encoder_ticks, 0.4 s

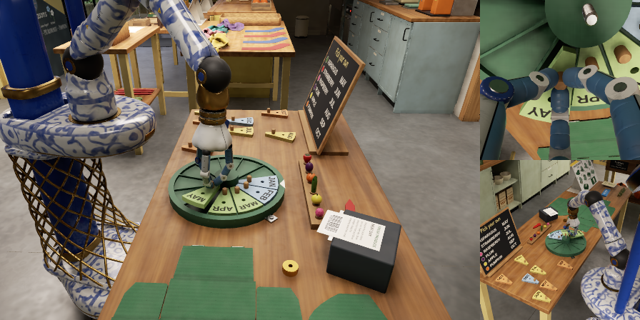R joints 9 42 -17 88 6 50 2, 544 -210 66, -2 -11 -99, 89 -46 3, 7, tips 0 -10 146, 10 6 146, -11 6 146. Torso joints 503. Base. Camera 824 -860 527, -26 83 -50, 95 30 0
2148,2530,1854,3052,2120,2613,2074,7,0,-10,146,10,6,146,-11,6,146,503,0,0,2048

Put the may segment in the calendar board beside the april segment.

2149,2543,1849,3055,2147,2602,2052,0,0,3,138,-8,-5,134,6,-4,135,503,0,0,2048
